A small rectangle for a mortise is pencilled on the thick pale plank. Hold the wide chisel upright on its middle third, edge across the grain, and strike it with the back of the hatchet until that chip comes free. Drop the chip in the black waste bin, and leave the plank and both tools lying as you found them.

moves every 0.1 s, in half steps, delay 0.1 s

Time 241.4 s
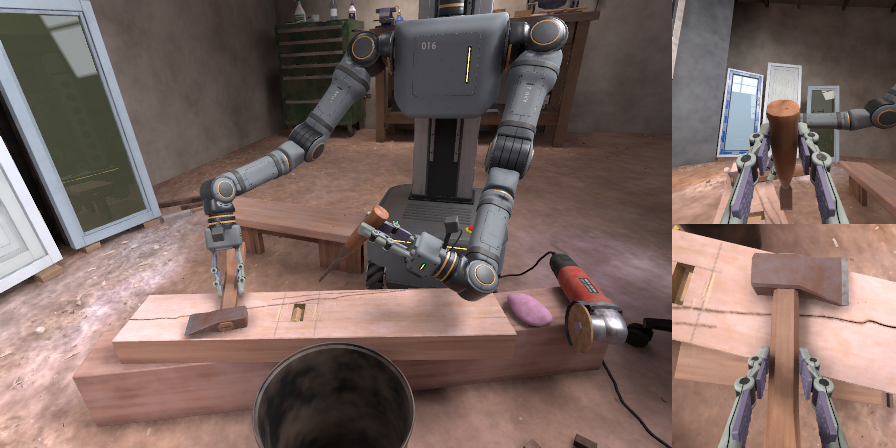C525 R429623429508591459402500479038e472559516 L512579414414456525531491595031e595561460

hold
hold
hold
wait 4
R501476502
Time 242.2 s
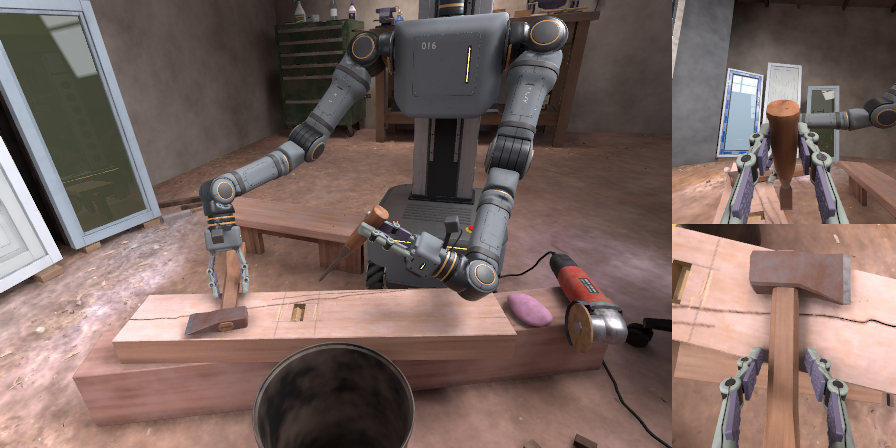C525 R429624429509591460402500479054e472559516 L512579414414456525532491595031e595561460

R503456503500500500506
R501432504
R507422505499496498500
R524426500496486490500
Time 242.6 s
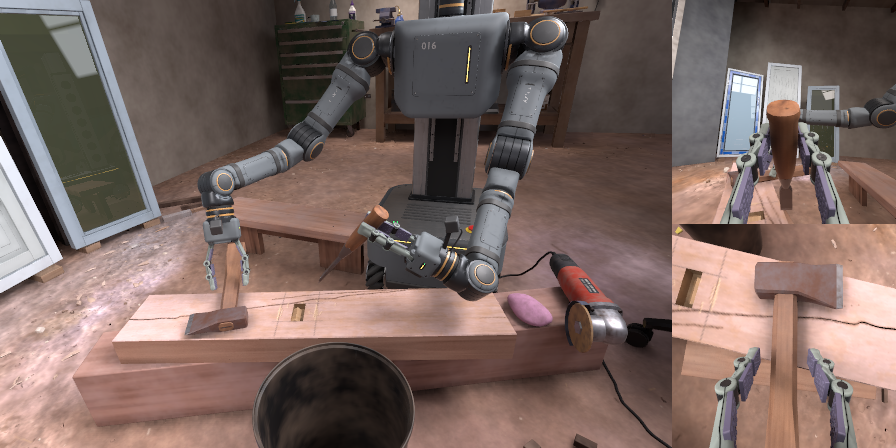C525 R429615429509591460402500479060e470558519 L512579414414456525532491595031e595561460

R546438495494474481500
R562448492492466475500
R569454491488462474500
R570456492485462473500 L501496502
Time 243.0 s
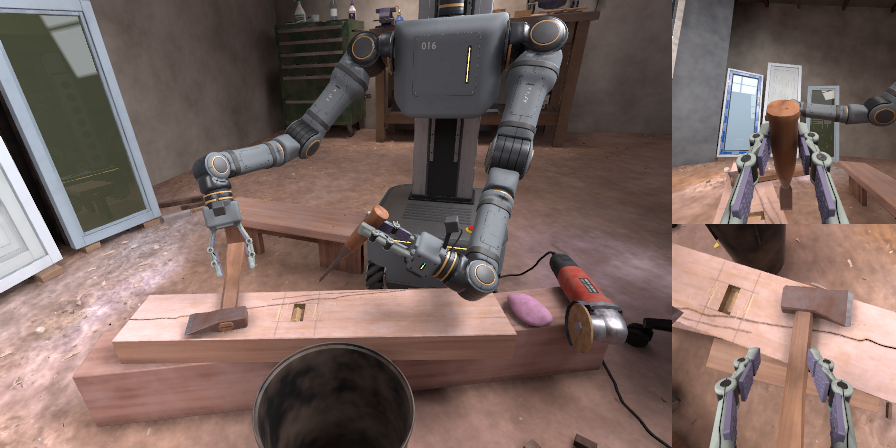C525 R437606428525588459407509464060e468556519 L512579414414456525531491595031e595561460

R570458492482462473500
R573458492481462472500
R573458492479464473500
R576458493476464473500
